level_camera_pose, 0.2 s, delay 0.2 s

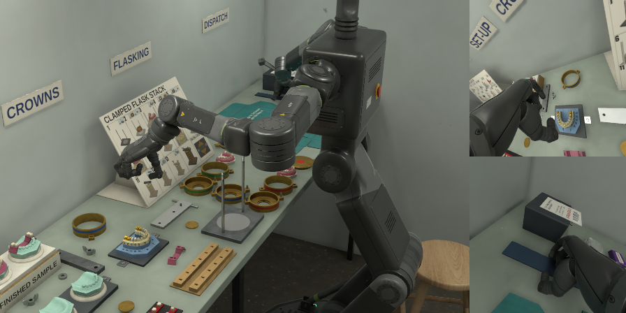R 182 945 2564, -24 96 16, 46 -3 89, 19, tips 17 23 107, 17 69 108, 6 45 63, -10 43 55, -22 42 51. L -243 751 1430, 0 100 0, 100 0 1, 28, tips 16 -17 107, 16 -77 107, 7 -43 74, -10 -40 66, -21 -39 60. Base. Camera 944, 0 43 90, 100 0 0
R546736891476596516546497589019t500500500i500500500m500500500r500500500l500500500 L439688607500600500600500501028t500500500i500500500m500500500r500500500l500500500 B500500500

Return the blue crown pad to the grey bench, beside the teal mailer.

Rt500499500i500501500 Lr500500499l499500499
